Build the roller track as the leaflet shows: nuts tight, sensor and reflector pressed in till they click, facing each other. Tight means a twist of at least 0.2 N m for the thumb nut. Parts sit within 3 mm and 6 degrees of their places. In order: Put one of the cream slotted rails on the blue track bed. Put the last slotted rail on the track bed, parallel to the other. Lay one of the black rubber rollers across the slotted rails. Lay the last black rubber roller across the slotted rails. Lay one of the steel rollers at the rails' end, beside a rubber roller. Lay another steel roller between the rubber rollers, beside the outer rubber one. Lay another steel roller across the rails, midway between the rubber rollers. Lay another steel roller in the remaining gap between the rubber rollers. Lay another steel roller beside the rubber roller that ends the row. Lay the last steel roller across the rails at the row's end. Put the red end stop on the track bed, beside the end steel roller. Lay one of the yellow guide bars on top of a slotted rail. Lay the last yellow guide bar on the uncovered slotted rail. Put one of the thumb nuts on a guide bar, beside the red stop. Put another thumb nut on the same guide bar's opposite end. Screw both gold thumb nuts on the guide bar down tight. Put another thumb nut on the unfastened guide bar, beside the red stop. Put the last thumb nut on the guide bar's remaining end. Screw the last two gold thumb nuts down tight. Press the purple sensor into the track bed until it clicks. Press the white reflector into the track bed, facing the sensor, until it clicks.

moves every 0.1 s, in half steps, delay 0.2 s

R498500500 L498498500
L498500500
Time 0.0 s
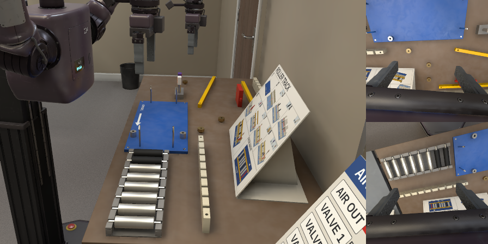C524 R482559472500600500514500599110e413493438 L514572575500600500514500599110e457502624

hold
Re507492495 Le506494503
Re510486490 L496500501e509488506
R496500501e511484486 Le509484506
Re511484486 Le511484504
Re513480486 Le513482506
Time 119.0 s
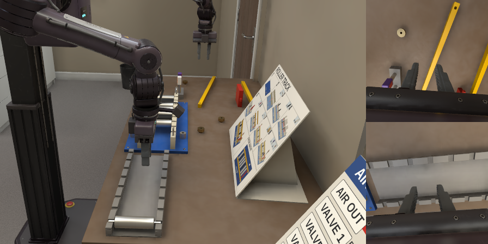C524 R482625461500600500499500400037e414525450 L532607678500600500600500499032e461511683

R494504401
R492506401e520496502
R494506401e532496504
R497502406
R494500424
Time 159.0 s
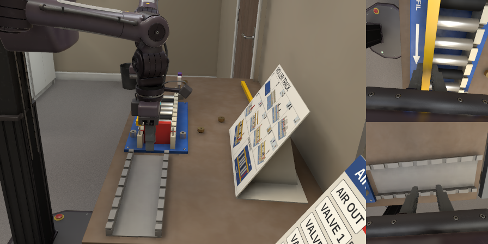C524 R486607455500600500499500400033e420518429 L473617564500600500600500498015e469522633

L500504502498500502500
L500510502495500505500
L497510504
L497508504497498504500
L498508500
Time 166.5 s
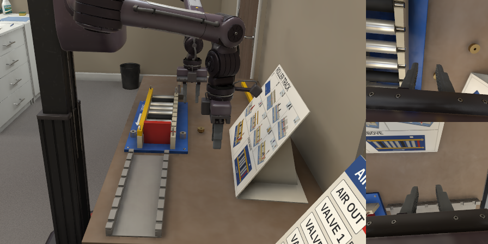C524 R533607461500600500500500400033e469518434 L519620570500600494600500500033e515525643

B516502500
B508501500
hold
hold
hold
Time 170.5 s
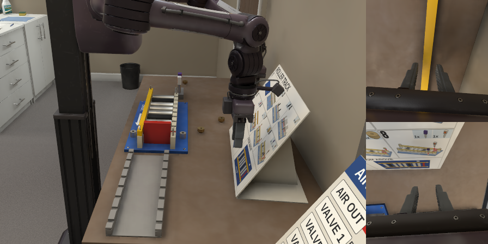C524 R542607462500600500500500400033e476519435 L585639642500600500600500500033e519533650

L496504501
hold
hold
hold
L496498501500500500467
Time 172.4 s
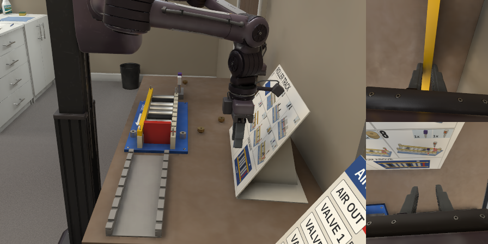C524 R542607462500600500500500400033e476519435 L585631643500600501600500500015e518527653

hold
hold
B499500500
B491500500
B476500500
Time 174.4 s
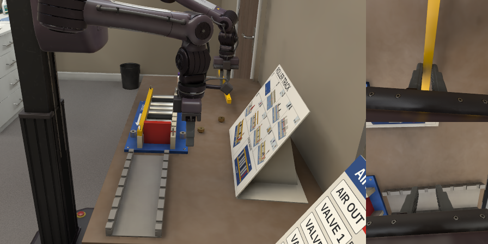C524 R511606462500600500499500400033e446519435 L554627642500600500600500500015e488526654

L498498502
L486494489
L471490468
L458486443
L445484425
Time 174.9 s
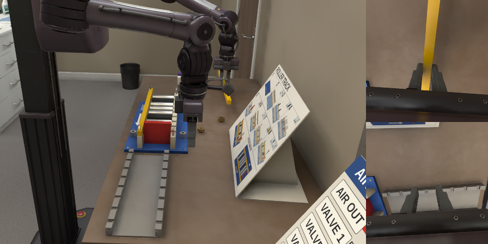C524 R512607462500600500499500400033e446519435 L553627639500600500600500500015e487525656

L436484415
L435484413
L437484413e505492493
L437484413
L437482411
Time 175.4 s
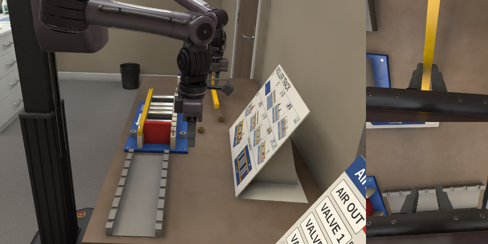C524 R512607462500600500499500400033e446519435 L536623616500600501600500500015e485523659

L435482413
L437484413
L437484413
L437484413500502500500e525494452
L436484415e527476442
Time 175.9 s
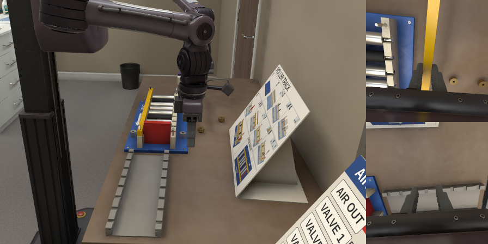C524 R512607461500600500499500400033e446519435 L519619591500600501600500500015e488524652

L438482415e526478438
L437484413e524482427
L444492427e519482432
L460506450e512496447
L477510471
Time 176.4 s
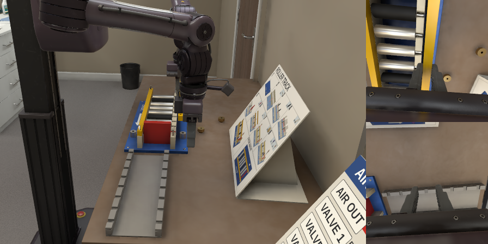C524 R512607461500600500499500400033e446519435 L503616568500600501600500499015e495518635

hold
hold
L497498504
hold
L498500500
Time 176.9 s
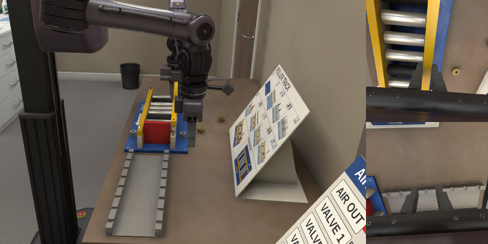C524 R512607462500600500499500400033e446519435 L500617564500600501600500499015e496519631

L498506502499500504500
L497510504499500506500
L497510504499500506500
L498508502
L498508502
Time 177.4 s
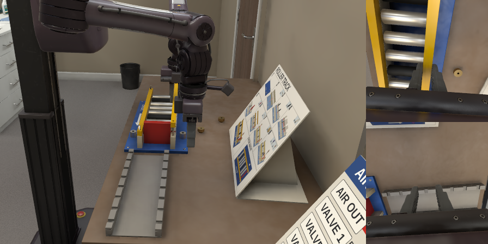C524 R512607461500600500499500400033e446519435 L500619564496600500600504499015e496520631

L498506502
hold
hold
hold
L499502504
L499506504
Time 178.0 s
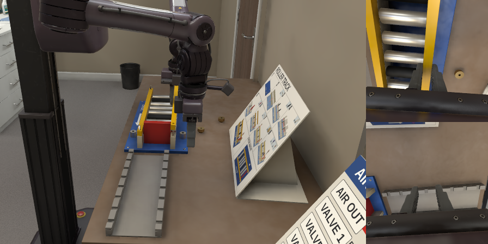C524 R512607461500600500499500400033e446519435 L500621564496600500600504499015e496521631

L500512502
L498514502
L498508502
hold
hold
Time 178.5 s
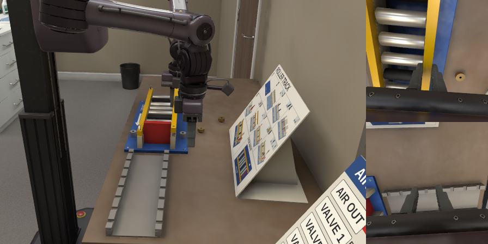C524 R512607461500600500499500400033e446519435 L500624564496600500600504499015e496523630

L496504501499500496500
L496512501499500494500
L496516501
L498514502501500496500
hold
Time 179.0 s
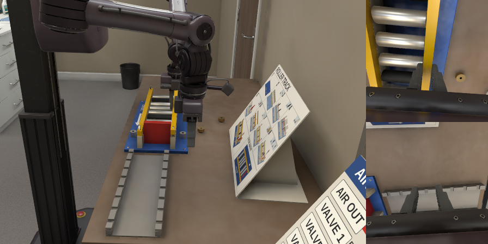C524 R512607461500600500499500400033e446519435 L500626564499600500600501499015e496524630

hold
hold
L498500502500500500511
hold
hold
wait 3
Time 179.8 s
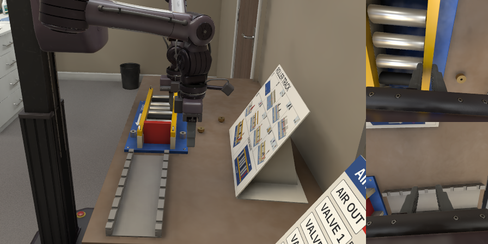C524 R512607461500600500499500400033e446519435 L500627564500600500600500499026e496525629

L497498504
hold
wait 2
R499504526500500500509 L498474502
R502510555 L499446504
R504512580 L504428521e494454523
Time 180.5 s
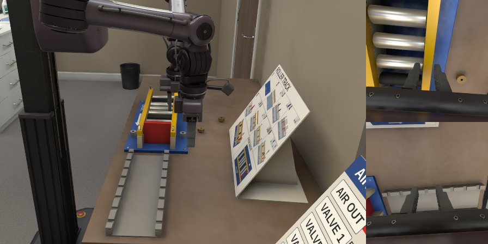C524 R512607462500600500499500400033e447519435 L500627564500600501600500499026e496524630

R505516596e558500527 L511420541e487430536
R505518605e567498535 L519426560e478426551
R505518605e568502541 L524438578
R505520605e569508547 L525446584
R505520605e568506551 L525448584
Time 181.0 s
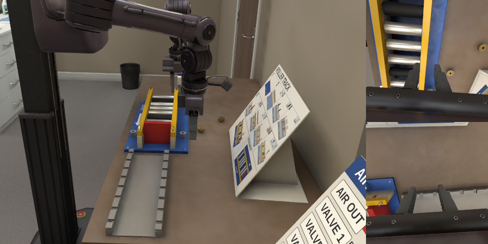C524 R514612486500600500499500400042e462519443 L503607574500600500600500499026e491508643

R506520601 L527448584e457456559
R505518596 L525448586e451454554
R502514578 L525448584500500500500e452470552
R502508555 L525448584
R501504529 L527446584e456476539
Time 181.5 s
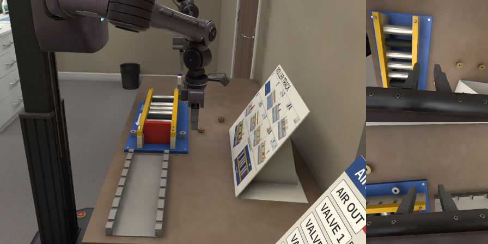C524 R516618513499600500499500400042e479522458 L511593597500600500600500499026e478498661

R499500508 L527446584e456466527
L526448582e462474521
L526448580
L526448582e472480511
L526450580e475472502
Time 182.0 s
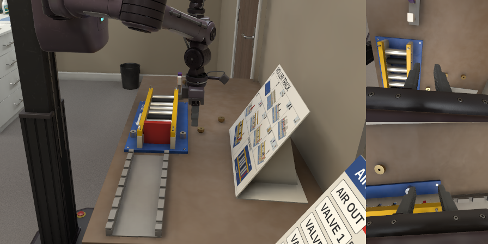C524 R516619519500600500499500400042e481523460 L519579621500600499600500499026e465492671

L521458563e486478497
L512472543
L504486521
L499494506
hold
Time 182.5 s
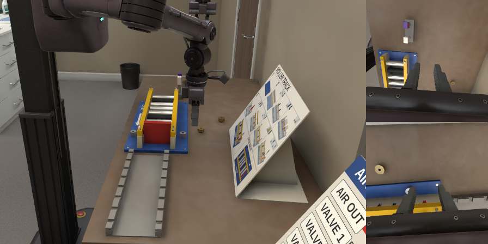C524 R517619519500600500499500400042e481523460 L525568638500600499600500499026e460488672

hold
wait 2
L499498496
R498500498
hold
L496498497
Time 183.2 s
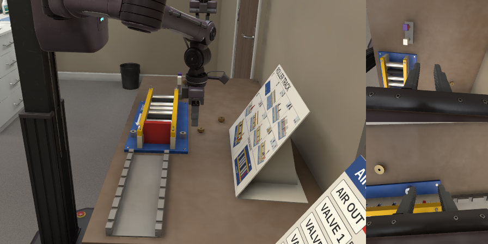C524 R517619519500600500499500400042e481523460 L526568638500600500600500499026e460488672

hold
hold
B503500500
B511500500
B521500500
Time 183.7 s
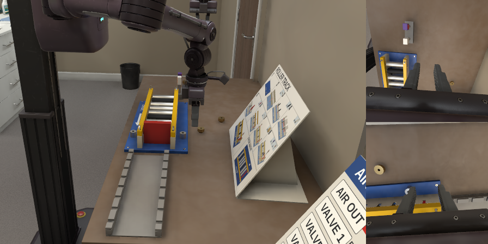C524 R517619519500600500499500400042e481523460 L526568638500600500600500499026e461488672

R504502499 B530499499
B536499499
B538499499
B534500499
B527500500
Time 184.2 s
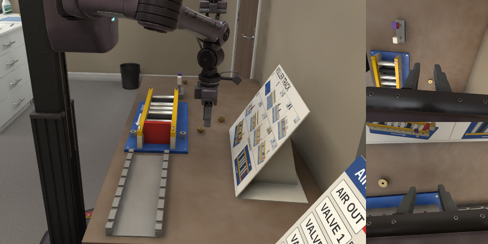C524 R532619518500600500499500400042e497523460 L541568637500600500600500499026e478487671

B516500500
hold
hold
hold
hold
